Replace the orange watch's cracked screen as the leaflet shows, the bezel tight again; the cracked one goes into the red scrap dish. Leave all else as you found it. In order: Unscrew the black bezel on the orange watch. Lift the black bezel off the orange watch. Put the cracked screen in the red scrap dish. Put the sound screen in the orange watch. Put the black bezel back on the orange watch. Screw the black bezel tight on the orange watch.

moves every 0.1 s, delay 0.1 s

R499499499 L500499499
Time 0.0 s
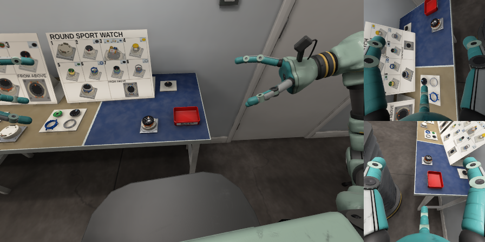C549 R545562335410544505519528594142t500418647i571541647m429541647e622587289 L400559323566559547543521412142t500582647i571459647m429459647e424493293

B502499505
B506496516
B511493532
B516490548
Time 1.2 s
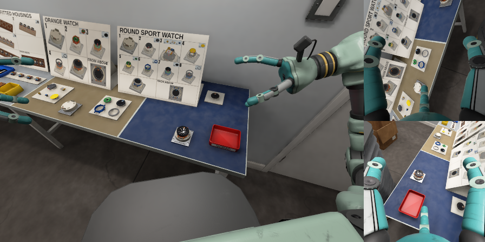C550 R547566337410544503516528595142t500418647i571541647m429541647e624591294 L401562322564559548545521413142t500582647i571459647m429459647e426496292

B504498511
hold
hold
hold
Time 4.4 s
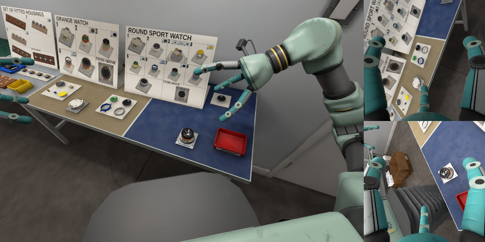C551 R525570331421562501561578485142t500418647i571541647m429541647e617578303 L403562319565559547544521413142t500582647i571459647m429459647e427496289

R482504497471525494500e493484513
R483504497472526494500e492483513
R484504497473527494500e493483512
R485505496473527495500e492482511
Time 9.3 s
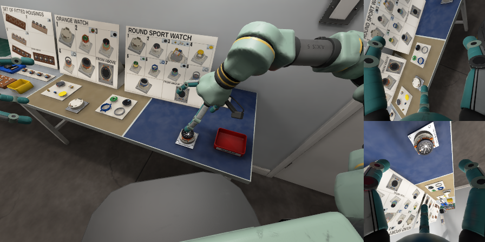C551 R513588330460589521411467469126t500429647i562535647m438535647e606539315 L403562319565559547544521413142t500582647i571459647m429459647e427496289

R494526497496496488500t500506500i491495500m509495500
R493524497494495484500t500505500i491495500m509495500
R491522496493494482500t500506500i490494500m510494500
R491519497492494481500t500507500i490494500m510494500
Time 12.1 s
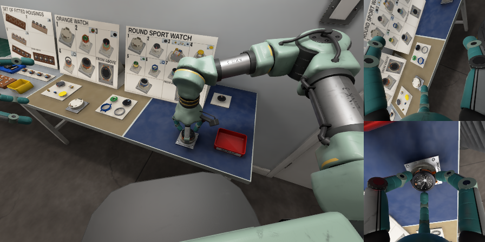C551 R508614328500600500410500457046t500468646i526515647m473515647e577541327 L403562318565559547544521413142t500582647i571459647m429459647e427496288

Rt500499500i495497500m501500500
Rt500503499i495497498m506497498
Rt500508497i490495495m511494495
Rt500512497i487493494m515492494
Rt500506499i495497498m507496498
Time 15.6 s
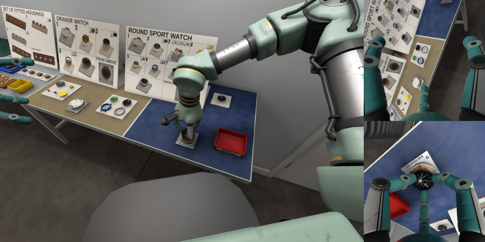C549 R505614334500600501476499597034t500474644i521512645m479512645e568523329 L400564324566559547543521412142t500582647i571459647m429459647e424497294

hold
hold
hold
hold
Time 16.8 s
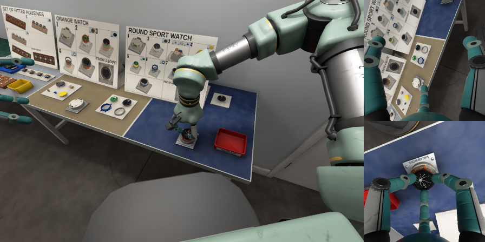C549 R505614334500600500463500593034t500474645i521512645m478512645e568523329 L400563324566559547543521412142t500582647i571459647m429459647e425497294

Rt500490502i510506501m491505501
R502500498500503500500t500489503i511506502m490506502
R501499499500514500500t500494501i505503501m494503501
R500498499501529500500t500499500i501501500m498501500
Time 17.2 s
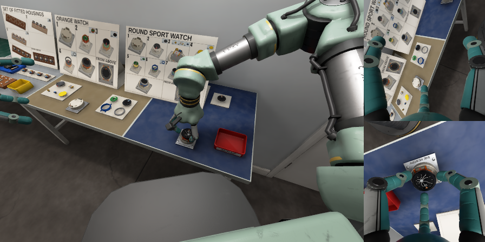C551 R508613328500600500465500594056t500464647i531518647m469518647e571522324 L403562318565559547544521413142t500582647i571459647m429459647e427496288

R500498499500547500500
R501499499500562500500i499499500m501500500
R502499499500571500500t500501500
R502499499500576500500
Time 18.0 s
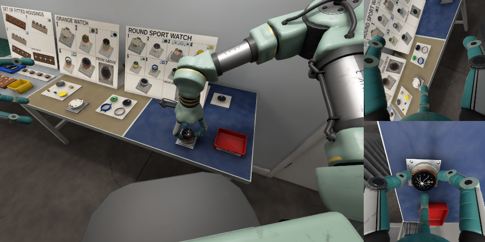C551 R508613328500600500586500551054t500465647i530517647m470518647e573527325 L403562318565559547544521413142t500582647i571459647m429459647e427496288

R501499498500578500500
R501499498500578500500
R501499499500578500500
R500499499500578500500
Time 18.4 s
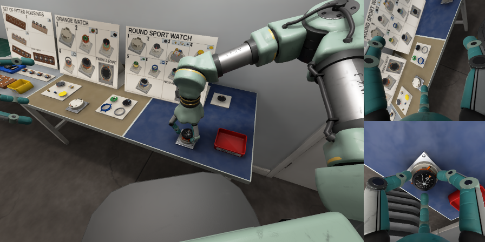C551 R509613328500600500596500471054t500465647i530517647m470518647e575529325 L403562318565559547544521413142t500582647i571459647m429459647e427496288

R500499499500578500500
R500499499500578500500
R500499498500578500500
R500500498500578499500
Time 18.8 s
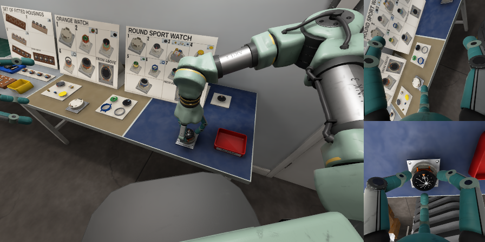C551 R508613328500600500543500410054t500465647i530517647m470518647e576533326 L403562318565559547544521413142t500582647i571459647m429459647e427496288

R500499499500579499500
R500499499500579500500
R500499499500579500500e502513502
R500499499500576500500
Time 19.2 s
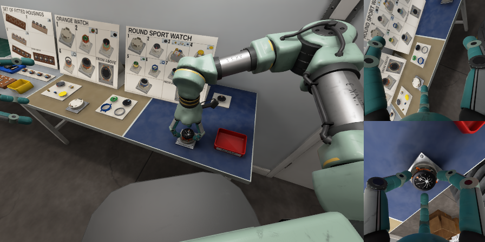C551 R508613328500600500461500408054t500465647i530517647m470518647e577538327 L403562318565559547544521413142t500582647i571459647m429459647e427496288

R500499499500569500500
R500500500500557500500
R500499500500539500500
hold
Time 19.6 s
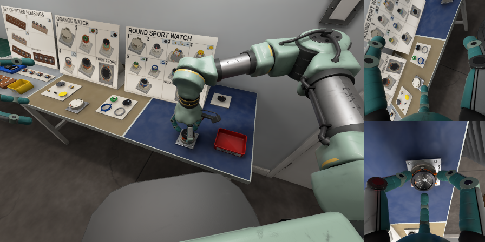C551 R508614328500600500413500450054t500465647i530517647m470518647e577542327 L403562318565559547544521413142t500582647i571459647m429459647e427496289

R501499499
hold
hold
hold
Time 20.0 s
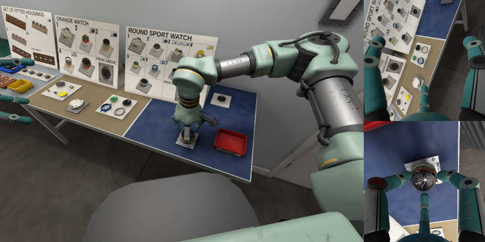C551 R508614328500600500410500457054t500465647i530517647m470518647e577542327 L403562318565559547544521413142t500582647i571459647m429459647e427496288

Rt500504500i496498500m504498500
Rt500505500m504497500
Rt500505500i496498500m504497500
Rt500505500i496498500m504497500
Rt500500499i496498500m504497500
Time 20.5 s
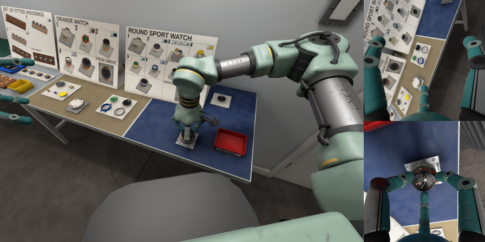C551 R508614328500600500410500457044t500470647i526515647m474515647e577542327 L403562318565559547544521413142t500582647i571459647m429459647e427496288

Rt500499500i499499500m501500500
Rt500505498i495497498m505497498
Rt500508498i493496497m507496497
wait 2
R500500499500498500500i496497499
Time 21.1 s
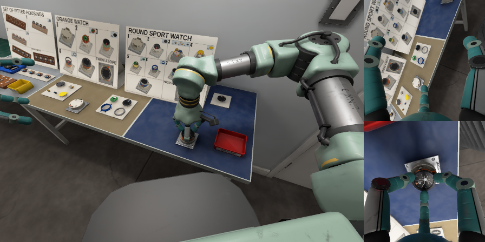C551 R508613328500600500410500457037t500473646i522513645m477513645e577542327 L403562318565559547544521413142t500582647i571459647m429459647e427496289

R501501499500486500500t500504499i495497498m505497498
R501501499500471500500t500504499i494497498m506497498
R501501499500453500500t500504499i493496498m507497498
R501501499500438500500t500505499i492495497m508496497
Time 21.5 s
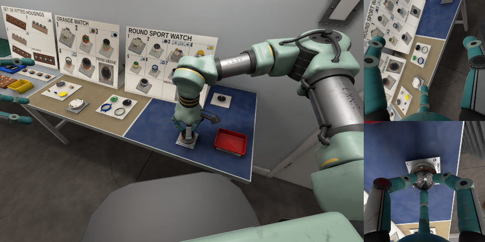C551 R508613328500600500422500438034t500476645i522513645m478512645e577540327 L403563319565559547544521413142t500582647i571459647m429459647e427496289

R502501499500428500500i491494497m509495497
R502501499500424500500t500506498i490494496m510495496
R502502499500422500500t500507498i489493496m511494496
R502502499500421500500
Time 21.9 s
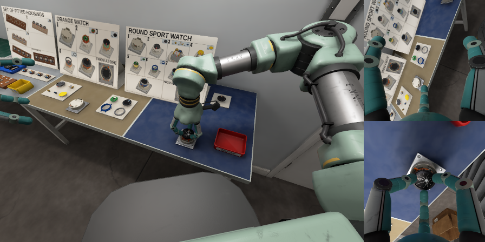C551 R508613328500600500487500401033t500476645i522513646m478512645e576536327 L403562319565559547544521413142t500582647i571459647m429459647e427496289

R502502500500421500500
R501502500500421500500
R501502500500421500500e494487498
R501502500500421500500
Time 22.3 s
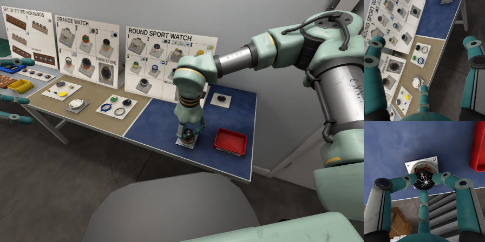C551 R508613328500600500564500424033t500476645i522513646m478512645e575532326 L403562319565559547544521413142t500582647i571459647m429459647e427496289

R501502500500421500500
R501502500500421500500
R500502500500421500500
R500502500500421500500
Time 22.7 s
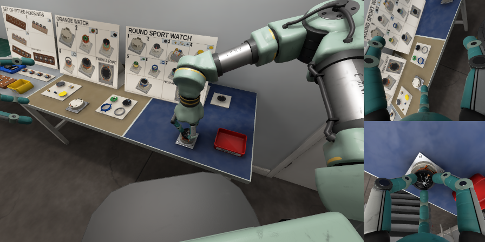C551 R508613328500600500600500496033t500476645i522513646m478512645e574528325 L403562319565559547544521413142t500582647i571459647m429459647e427496289

R500502500500420500500
R500502500500420500500
R500502500500421500500
R500502499500421500500
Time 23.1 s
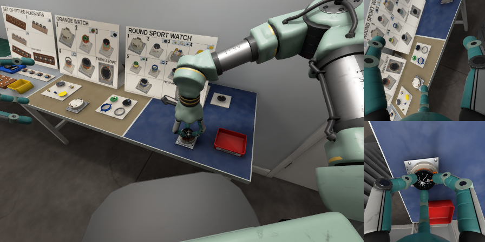C551 R508613329500600500570500572033t500476645i521513646m478512646e573525325 L403562319565559547544521413142t500582647i571459647m429459647e427496289

R500502499500421500500
R500502499500422500500
R500502499500430500500
R500502499500441500500
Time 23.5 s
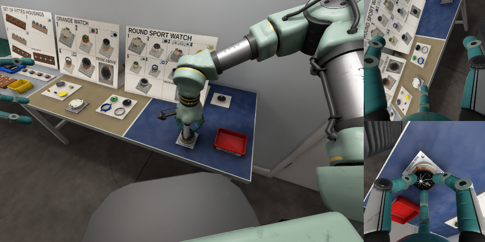C551 R508613329500600500496500600033t500476645i521513646m478512646e572523324 L403562319565559547544521413142t500582647i571459647m429459647e427496289

R500502499500460500500
hold
hold
hold
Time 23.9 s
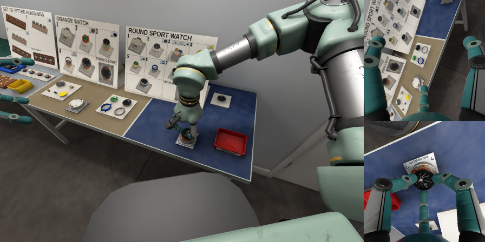C551 R508613329500600500463500593033t500476645i521513646m478511646e571522324 L403562319565559547544521413142t500582647i571459647m429459647e427496289

hold
hold
R501499499
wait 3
R501501499t500507497i490493495
R500502498500499500500t500504498i493495496m508497497
Rt500497500i501500499m500501499
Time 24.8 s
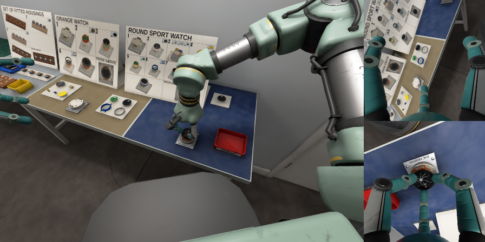C551 R508613329500600500462500593033t500476645i521513646m478511646e571522324 L403562318565559547544521413142t500582647i571459647m429459647e427496288

Rt500491501i508504501m493505501
R501501498t500489501i509505501m491506501
R501500499500503500500t500488502i510505502m490507502
R501499499500514500500i505502501m495504501
R501498499500529500500t500498500i501501500m499501500
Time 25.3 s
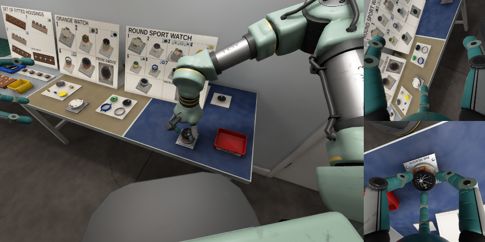C551 R508613328500600500463500593054t500465646i530517647m469517647e571523324 L403562318565559547544521413142t500582647i571459647m429459647e427496288

R501499499500548500500t500501500
R501499499500562500500
R501499499500572500500
R502499499500576500500
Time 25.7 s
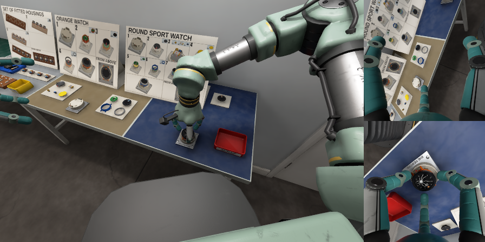C551 R508613328500600500512500599054t500465647i530518647m469518646e572524325 L403562318565559547544521413142t500582647i571459647m429459647e427496288

R502499499500578500500
R501499499501578500500
R501499499501578500500
R501499498501578500500
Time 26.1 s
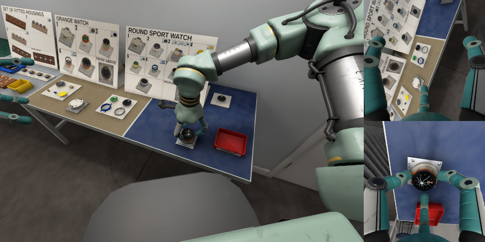C551 R508613328500600500581500559054t500465647i530518647m469518646e573527325 L403562318565559547544521413142t500582647i571459647m429459647e427496288

R501499498500578500500e503509502
R501499498500578500500
R501499498500578500500
R501499498500579500500
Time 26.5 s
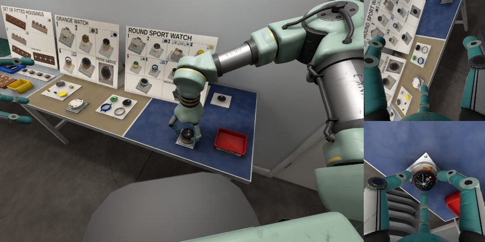C551 R508613328500600500598500480054t500465647i530518647m469518646e575530326 L403562318565559547544521413142t500582647i571459647m429459647e427496288

R500499498500579500500
R500499498500579500500
R500500498500578500500
R500499499500578500500
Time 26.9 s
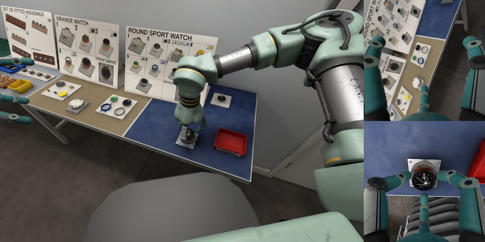C551 R508613328500600500551500414054t500465647i530518647m469518646e576534326 L403562318565559547544521413142t500582647i571459647m429459647e427496288

R500499499500578500500
R500499499500579500500
R500499499500579499500
R500499499500577500500e499515502
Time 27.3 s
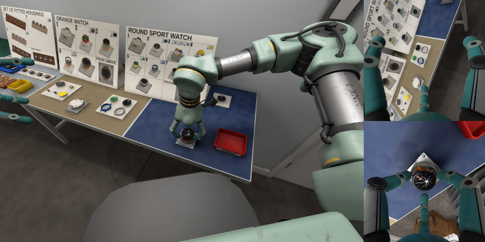C551 R508613328500600500470500405054t500465647i530518647m469518646e577540327 L403562318565559547544521413142t500582647i571459647m429459647e427496288

R500499499500569500500
R500499499500558500500
R500499499500539500500
hold
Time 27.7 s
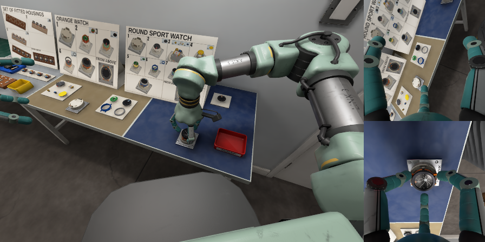C551 R508613328500600500415500448054t500465647i530518647m469518646e578543328 L403562318565559547544521413142t500582647i571459647m429459647e427496288

hold
hold
hold
hold
